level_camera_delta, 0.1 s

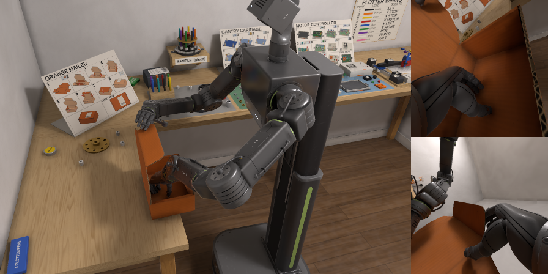R -222 701 1024, -25 33 -91, 31 -86 -40, 60, tips 13 3 104, 17 75 105, 3 76 105, -10 76 102, -23 77 91. L -154 903 932, 0 100 0, 82 0 -57, 37, tips 12 -12 105, 17 -62 107, 4 -61 106, -10 -58 102, -23 -60 92. Base. Camera 1769, 0 57 82, 100 -1 0

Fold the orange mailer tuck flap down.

R500501501501500498499t500500500i500498500r500500500l500500501 L500506500499500499497t501491499i500493500m500497501r500500500l500500500 B500500500
